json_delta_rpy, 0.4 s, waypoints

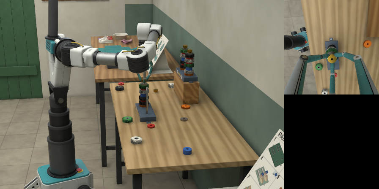R 463 -202 192, 0 0 -100, 62 -78 0, 23, tips 0 -16 198, 16 7 198, -15 12 199. Base. Camera -484 -2219 917, 40 85 -34, 91 -42 0

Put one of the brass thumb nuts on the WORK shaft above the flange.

{"arm": {"position": {"x": 1.3, "y": 1.4, "z": -0.3}, "rotation": {"roll": 0.0, "pitch": 0.1, "yaw": -62.6}, "grip": 0.05, "thumb": {"thumb_x": 0.0, "thumb_y": 13.6, "thumb_z": -4.7}, "index": {"index_x": -22.2, "index_y": -7.4, "index_z": -8.0}, "middle": {"middle_x": 18.3, "middle_y": -14.6, "middle_z": -8.0}}, "base": {"forward": 0.0, "left": 0.1, "turn_left": 0.0}}
